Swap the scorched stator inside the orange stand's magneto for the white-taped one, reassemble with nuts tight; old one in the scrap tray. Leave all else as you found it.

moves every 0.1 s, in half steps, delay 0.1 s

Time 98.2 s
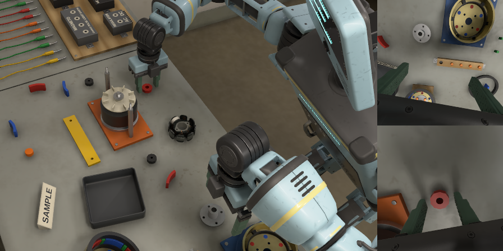C550 R488750500500600500587500549049e539688555 L534706366500600500540500408110e588665313

R494408490500514500500
R490394483500516500540
R481392467500518500540
R471396452500520500540e453466456 Le500500500
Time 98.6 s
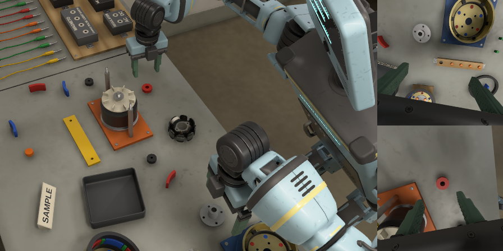C550 R485728496499600500593501538073e536684552 L534705366500600500540500408110e588665313

R462412436500518500537e443460439
R454428423500518500500e436464424
R449456414500518500500e438468416
R446480409500518500500
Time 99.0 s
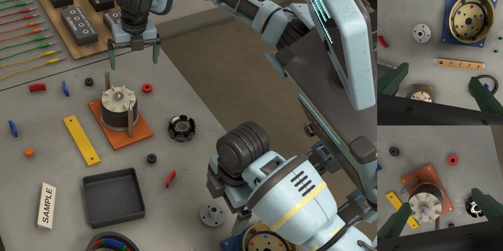C550 R475712479500600500597500524110e523676536 L534706366500600500540500408110e588665313

R455506424500514500500
R470530450500510500500
R486552476498506501500
R495562491
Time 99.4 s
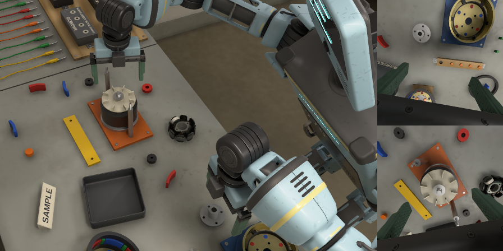C550 R468717467501600500599499516110e516677525 L534706366500600500540500408110e588665313

R500568500
R500570500
R500562500
R500552500e499514503
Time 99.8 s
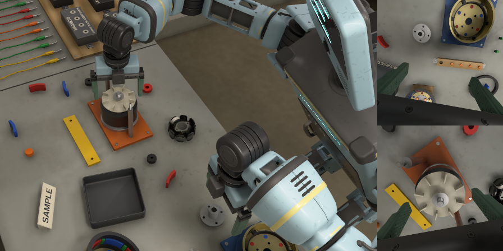C550 R468732467500600499599500516110e516683527 L534706366500600500540500408110e588665313

R501542502e501508502
R501536502
R500530500
R501532502
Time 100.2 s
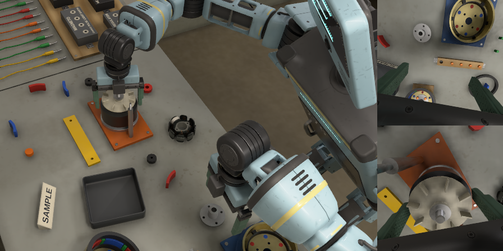C550 R468740467500600500599500516110e516686527 L534706366500600500540500408110e588665313

R499516498
hold
R500500500
hold
hold
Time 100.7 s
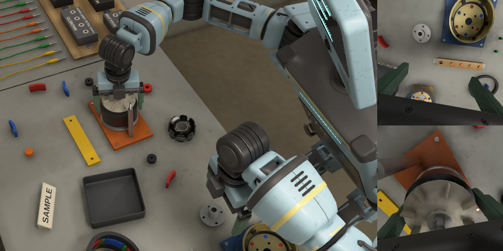C550 R468743467500600500599500516110e516686527 L534706366500600500540500408110e588665313

hold
R500500500500500500481
hold
hold
hold
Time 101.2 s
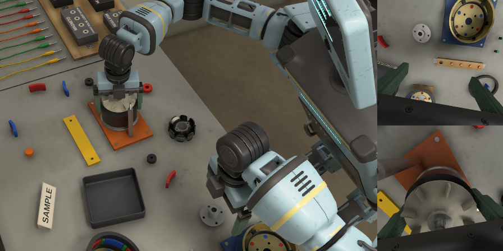C550 R468743467500600499599500516105e516686527 L534706366500600500540500408110e588665313

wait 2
R500484500
R500466500
R499440498501500502500
R499422498
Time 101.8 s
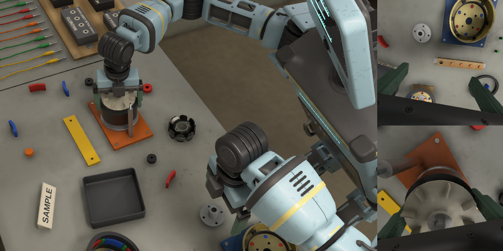C550 R468737468500600500599500516105e516685527 L534706366500600500540500408110e588665313

R500410500
R500412500
R499418498e499466491 Le500500500
R501420502e500468493
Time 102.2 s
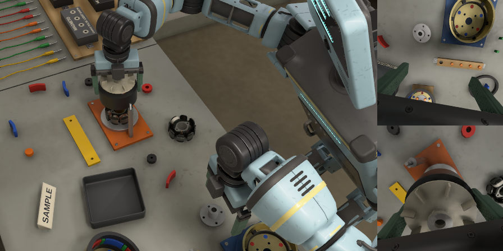C550 R468720468500600500599500516105e516678525 L534706366500600500540500408110e588665313

R501414518e504466500
R501414541e515468517
R500434579500502500500e527482542
R502466608e537500562
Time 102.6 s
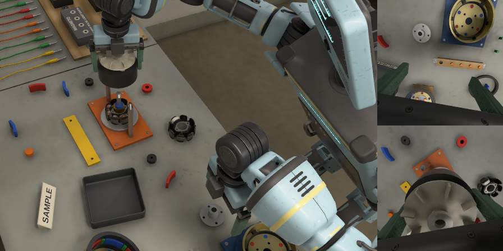C550 R468704477500600500599500516105e519673529 L534706366500600500540500408110e588665313

R502502625e542514571
R501528620e546524570
R503556607e544532562
R502574594e544532555
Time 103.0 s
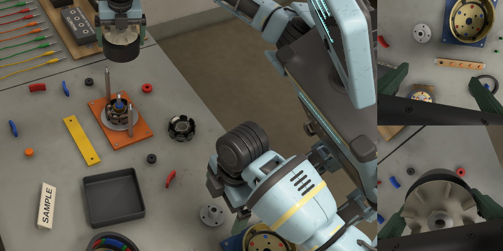C550 R469711503500600500599500516105e529678544 L534706366500600500540500408110e588665313

R503590580e541530545
R503602563e537528534
R503608545
R502602527
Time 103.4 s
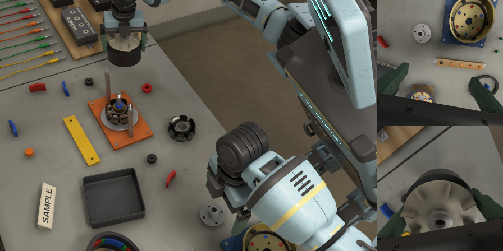C550 R469734517500600500599500516105e536685553 L534706366500600500540500408110e588665313

R501582513
R503558505
R503532501
R502518499
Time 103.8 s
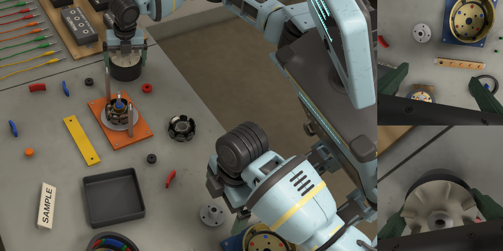C550 R469750519500600500599500515105e537688553 L534706366500600500540500408110e588665313

R499504498
hold
hold
R502498499500500500500
R500494500
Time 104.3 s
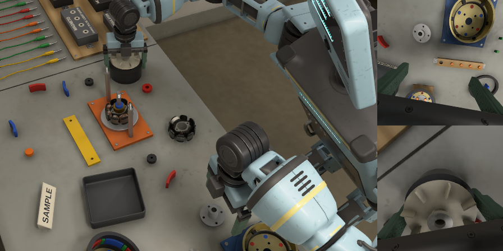C550 R469750519500600500599500516105e537688553 L534706366500600500540500408110e588665313

hold
R500494500
hold
R502500499500500500510
hold
R501500502
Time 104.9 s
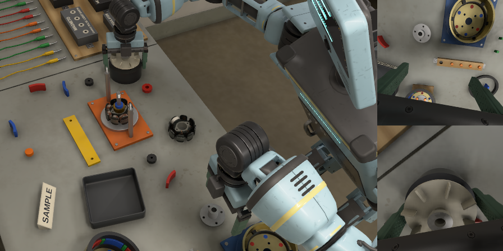C550 R469750519499600500599501516110e537688553 L534705366500600500540500408110e588665313

R501492502
R500480500
R500460500
R500440500
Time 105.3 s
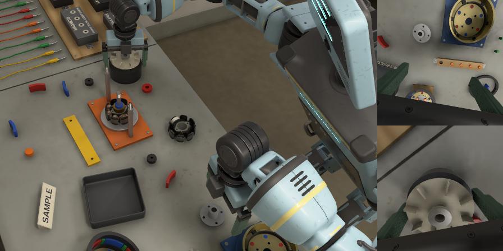C550 R469743519500600500599500516110e537687553 L534706366500600500540500408110e588665313

R500432500
R502432499
R500436488500524500500
R499442475500552500460
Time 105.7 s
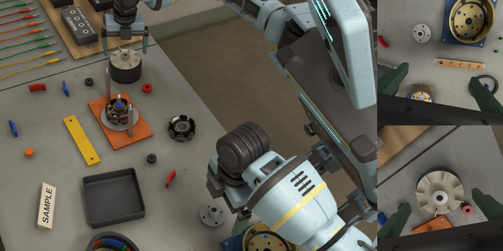C550 R469730518499600500600501509110e537685553 L534706366500600500540500408110e588665313

R500450456500574500460
R499456443500588500460e473482474 Le500500500
R498460434500596500460e470482469
R499466431500598500472e471484466
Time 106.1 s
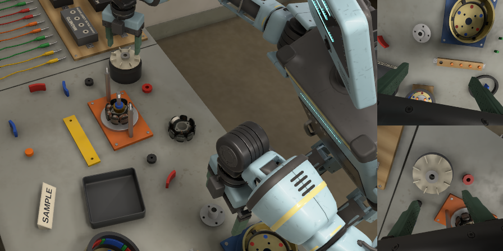C550 R469719505500600500581500441056e531682548 L534706366500600500540500408110e588665313

R499472428500598500500e469484463
R499476428498596501500
R500482426498596501500
R501492423500596500500
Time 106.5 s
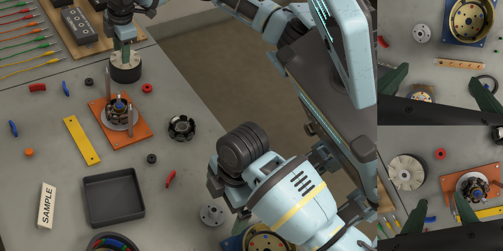C550 R469715491500600500530500405049e524679539 L534706366500600500540500408110e588665313

R501500423500596500500e472490456
R499514428498598501500e478490462
R499528431498600501500
R499548440498602501500
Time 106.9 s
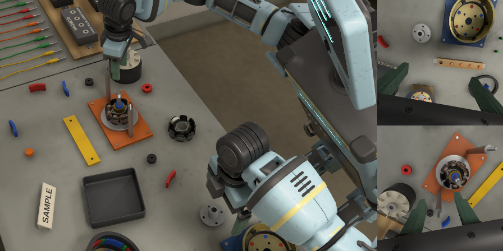C550 R469718475500600500458500409049e518678530 L534706366500600500540500408110e588665313

R500566453498606501500
R500578472498608501500
R501580486498604501500e494524494
R501570495500582500500
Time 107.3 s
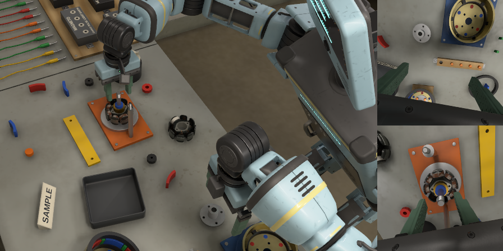C550 R468733468500600500406500466049e516683527 L534706366500600500540500408110e588665313

R499552498500548500500
R500530500498520501500
R501512502
R501502502500502500500
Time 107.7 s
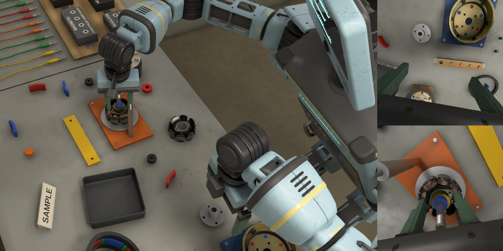C550 R468741467500600500401500488049e516686527 L534705366500600500540500408110e588665313

R500500500
hold
hold
R497500499
R497498499500500500460
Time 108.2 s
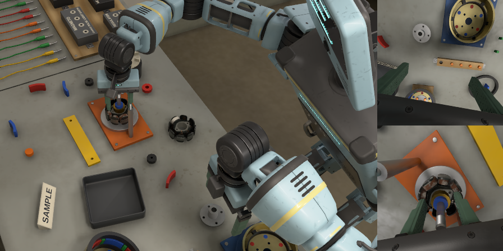C550 R468741467500600500401500488049e516686527 L534706366500600500540500408110e588665313

R499498498500500500460
R500500500501500502460
R500500500501500502468
hold
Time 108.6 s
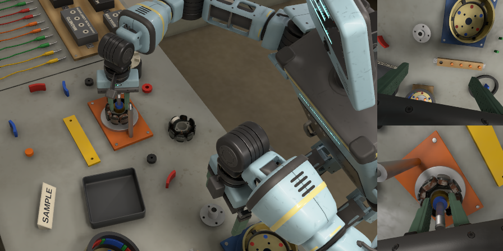C550 R468741467500600500401500488031e516686527 L534706366500600500540500408110e588665313

hold
R498500501500478500500
R498500501500432500500
R498500501500398500500e499498498
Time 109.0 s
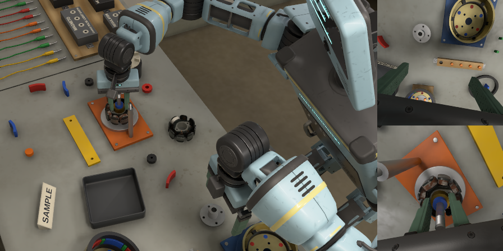C550 R468741467500600500403500476031e516686527 L534706366500600500540500408110e588666313

R498500501500386500500
R498500501500386500500
R498500501500386500500e500498500
R497500499502384499500
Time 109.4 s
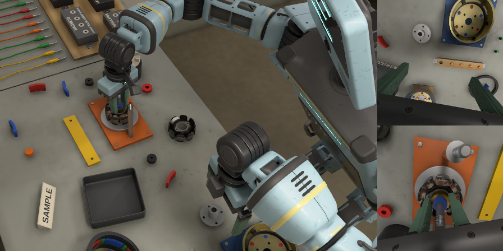C550 R468741467500600500453500412031e516686527 L534706366500600500540500408110e588665313

R497500499502384499500
R497500499502386499500e498500497
R497500499502384499500
R497500499502384499500
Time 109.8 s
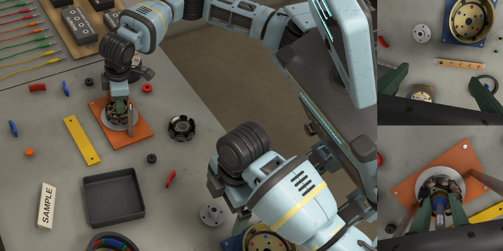C550 R468741467500600500546500411031e516686527 L534706366500600500540500408110e588665313

R499500498500384500500e499496498
R499500498500384500500
R499500498500384500500
R499500498500386500500e499498498
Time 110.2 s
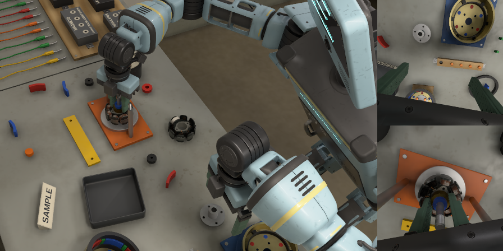C550 R468741467500600500598500478031e516686527 L534705366500600500540500408110e588665313

R499500498500386500500
R499500498500384500500
R499500498502384499500
R499500498502384499500e498498497
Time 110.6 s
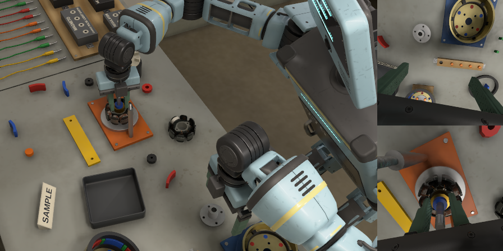C550 R468741467500600500580500560031e516687527 L534706366500600500540500408110e588665313

R499500498502386499500
R499500498502386499500
R499500498502384499500e498496497
R500500500502384499500
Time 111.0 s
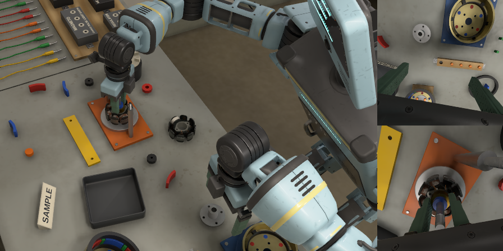C550 R468741467500600500517500598031e516686527 L534705366500600500540500408110e588665313

R500500500502386499500
R500500500502400499500
R500500500502432499500e497496495
R500500500502464499518
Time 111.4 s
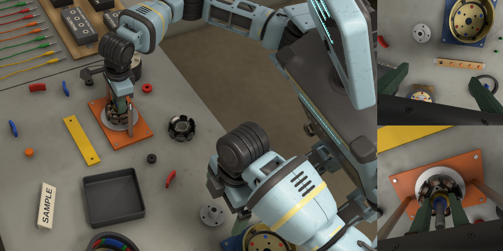C550 R468741467500600499444500583031e516686527 L534705366500600500540500408110e588665313

R500500500500486500500
hold
hold
R500500500503522501500
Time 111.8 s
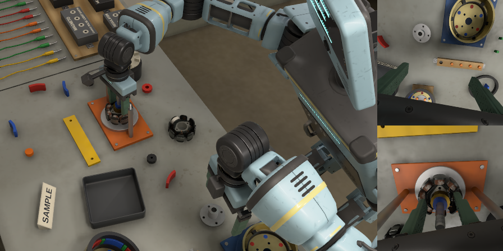C550 R468741467500600499436501576049e516686527 L534705366500600500540500408110e588665313

R500500500500566500500
R500500500500600500500e499498498
R500500500500612500500
R499500498500614500500
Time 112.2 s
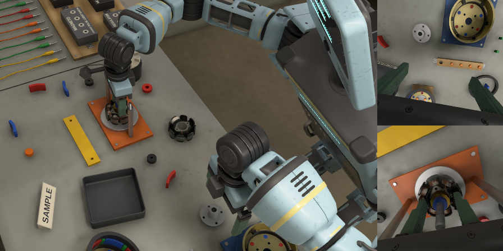C550 R468741467500600500484500599049e516686527 L534705366500600500540500408110e588665313

R500502500500614500500e500498500
R500500500501614502500
R500498500501614502500
R500500500498614501500e500498500
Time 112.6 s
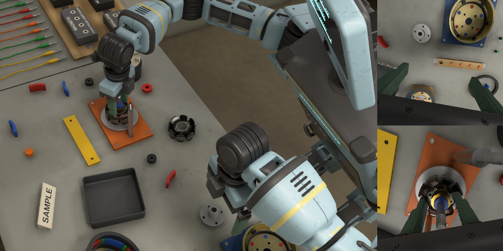C550 R468741467500600500564500577049e516686526 L534706366500600500540500408110e588665313

R500500500498614501500
R500500500500614500500
R501502502500614500500e500500500
R500500500500614500500
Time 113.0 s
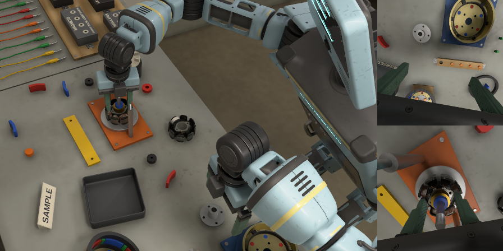C550 R468741467500600500600500502049e516686527 L534706366500600500540500408110e588665313

R500500500500614500500
R500500500500614500500e499498498
R500500500498614501500
R500500500498614501500
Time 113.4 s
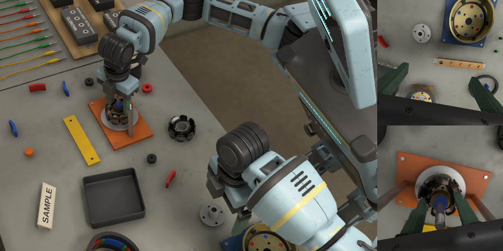C550 R468741467500600500567500426049e516686527 L534706366500600500540500408110e588665313

R500500500500612500500e499496498
R500500500500598500500
R500498500500566500500
R501500502500536500460
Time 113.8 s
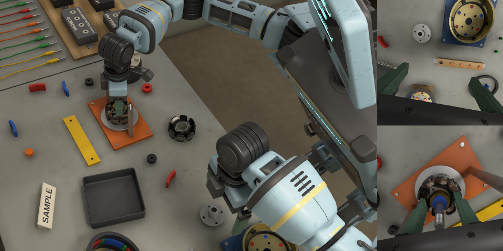C550 R468741467500600500497500400049e516686527 L534706366500600500540500408110e588665313

R500500500500514500460
R500500500500502500460
R500500500500500500469
hold
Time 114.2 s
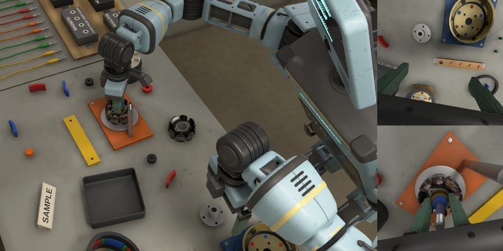C550 R468741467500600500486500401031e516686527 L534706366500600500540500408110e588665313

hold
R500500500500478500500
R500500500500432500500
R500500500500398500500e500496500
R500500500500388500500
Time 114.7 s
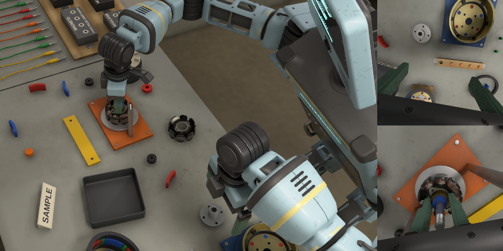C550 R468741467500600500530500405031e516686527 L534705366500600500540500408110e588665313

R500500500500388500500
R500500500500386500500
R500500500502384499500e498496497
R500500500502386499500
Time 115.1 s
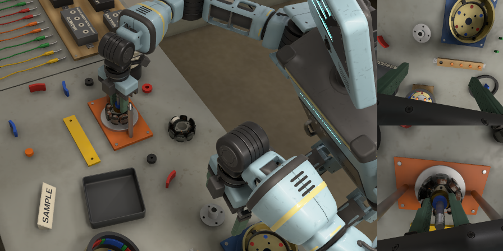C550 R468741467500600500587500450031e516686527 L534706366500600500540500408110e588665313

R500500500502386499500
R500500500500386500500e500498500
R500500500500386500500
R500500500500388500500
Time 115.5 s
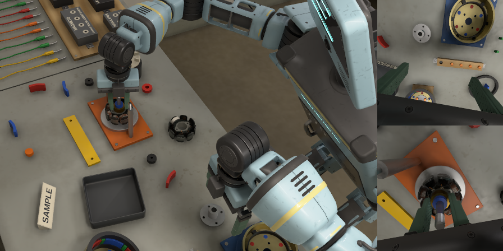C550 R468741467500600500591500542031e516686527 L534705366500600500540500408110e588665313

R498500501502386499500
R498500501502384499500e498496497
R497500499502386499500
R497500499502386499500
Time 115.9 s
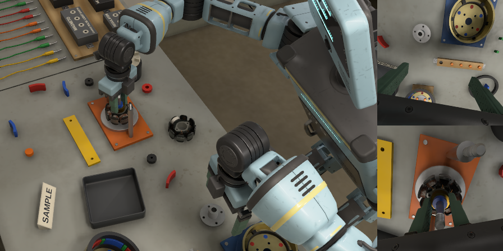C550 R468741467500600500527500596031e516686527 L534706366500600500540500408110e588665313

R497500499502388499500e498498497
R497500499502386499500
R497500499500402500500
R499500498501434502500
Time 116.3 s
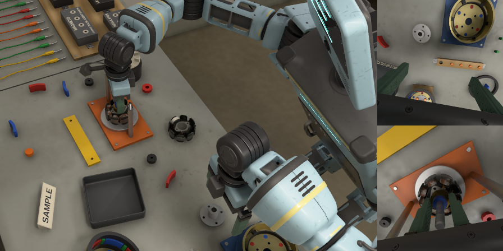C550 R468740467501600500455500589031e516687527 L534705366500600500540500408110e588665313

R499500498501464502518
hold
hold
R500500500500500500500
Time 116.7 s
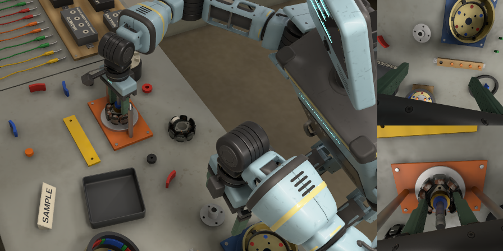C550 R468740467500600500436500577049e516687527 L534706366500600500540500408110e588665313

hold
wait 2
R499500503500508500500
R499500503500548500500e499492498
R500500500500590500500
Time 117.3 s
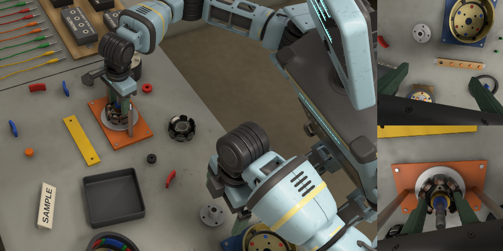C550 R468741468500600500441500581049e516686527 L534706366500600500540500408110e588665313

R499500498500608500500
R500502500500614500500
R500500500501614502500e500496500
R501500502501614502500
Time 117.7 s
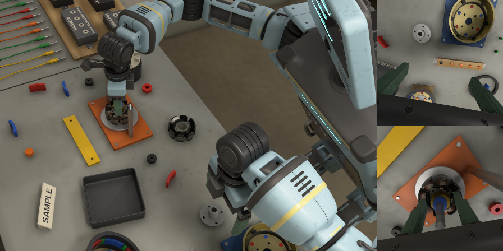C550 R468741467500600500528500596049e516686527 L534706366500600500540500408110e588665313

R500498500498614501500
R500500500498614501500e501498502
R500500500500614500500
R500500500500614500500
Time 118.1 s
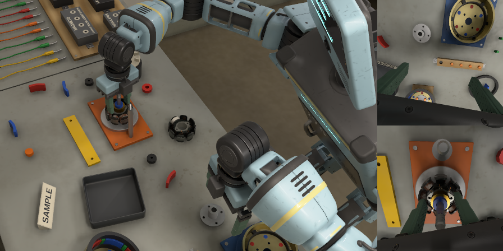C550 R468740468500600500586500551049e516686527 L534705366500600500540500408110e588665313

R500502500500614500500e500498500
R500500500500614500500
R500498500500614500500
R500500500498614501500e501498502
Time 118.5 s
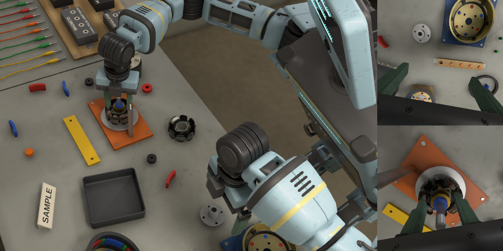C550 R468740467500600500595500468049e516686527 L534706366500600500540500408110e588665313

R500502500498614501500
R500500500500614500500
R500500500500614500500e499498498
R500500500500614500500
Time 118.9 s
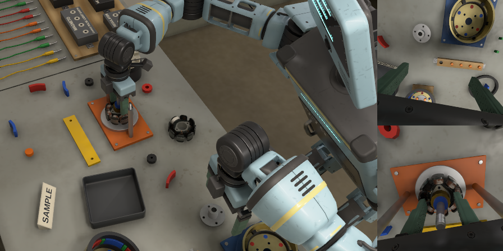C550 R468741467500600500538500408049e516686527 L534706366500600500540500408110e588665313

R500500500500614500500
R500500500500614500500e500498500
R500500500500612500500
R500500500498612501500
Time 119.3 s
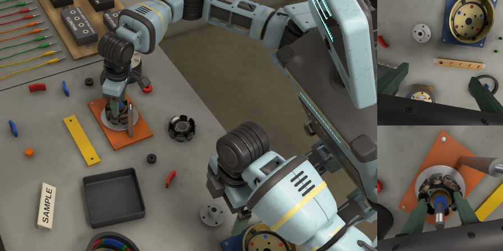C550 R468741467500600500455500411049e516686527 L534706366500600500540500408110e588665313

R500500500499614503500e502498503
R500500500501614502500
R500498500500612500500
R500500500500586500500
